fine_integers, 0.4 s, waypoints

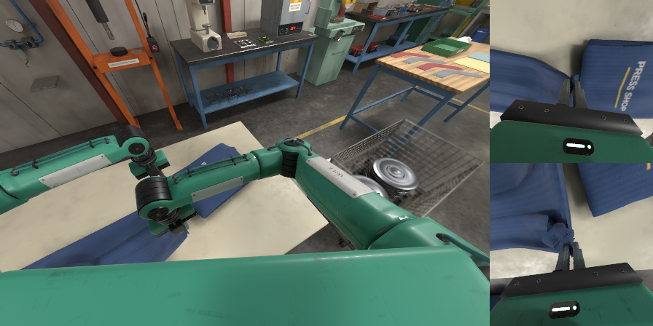R 301 186 932, -1 0 -100, 53 -85 0, 8. L 490 306 927, 0 0 -100, 53 -85 0, 7. Base. Head -3 52. Camera 130 -1 1468, 62 -3 -79, -5 -100 0
30087,18646,93192,-30195,-8586,101,771,48952,30612,92723,-30182,-8669,55,726,0,0,0,-505,9001

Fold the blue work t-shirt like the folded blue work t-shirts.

32782,17659,97800,-29643,-9090,319,668,50519,31074,97404,-29636,-9177,244,547,-14,12,-3,-518,8994
